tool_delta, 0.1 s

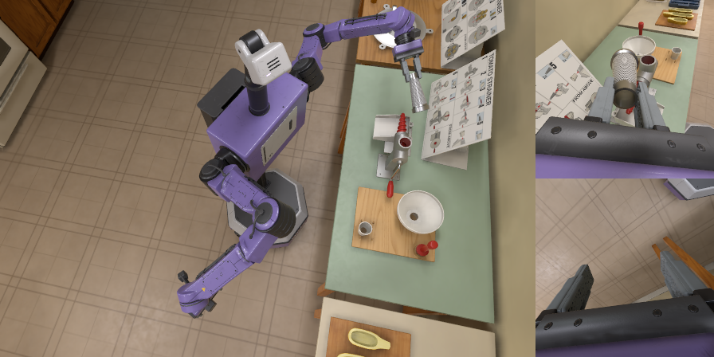R -263 1210 50, 0 100 0, 61 0 79, 94. L 482 1033 810, 22 42 -88, -96 23 -13, 30. Base. Camera 1378, -5 93 38, 100 5 0

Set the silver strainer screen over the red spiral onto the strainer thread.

R500500500 L440505477502518474490 B500500500
